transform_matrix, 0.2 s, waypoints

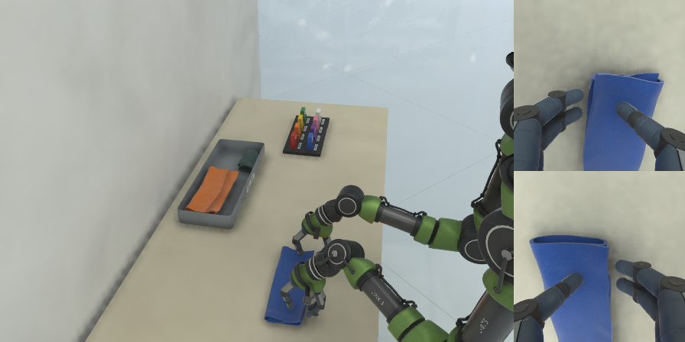R 551 -189 45, 15 4 -99, -95 -26 -16, 37, tips 0 -27 145, 12 26 147, -12 26 147. L 508 17 45, 15 3 -99, 97 19 16, 36, tips 0 27 145, 12 -26 147, -12 -26 147. Base. Camera 219 858 1080, 36 -75 -55, -91 -41 -4
right matrix: 0.263 -0.953 0.152 0.551 -0.965 -0.259 0.044 -0.189 -0.003 -0.158 -0.987 0.045; gripper: 0.037; thumb: 0.000 -0.027 0.145; index: 0.012 0.026 0.147; middle: -0.012 0.026 0.147
left matrix: -0.196 0.968 0.155 0.508 0.981 0.193 0.034 0.017 0.003 0.159 -0.987 0.045; gripper: 0.036; thumb: 0.000 0.027 0.145; index: 0.012 -0.026 0.147; middle: -0.012 -0.026 0.147
base: 0.000 0.000 0.000

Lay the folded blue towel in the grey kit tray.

right matrix: 0.263 -0.954 0.148 0.552 -0.965 -0.259 0.042 -0.189 -0.001 -0.154 -0.988 0.035; thumb: 0.000 -0.028 0.146; index: 0.012 0.027 0.147
left matrix: -0.196 0.969 0.147 0.510 0.981 0.194 0.029 0.017 0.000 0.150 -0.989 0.035; gripper: 0.037; thumb: 0.000 0.027 0.146
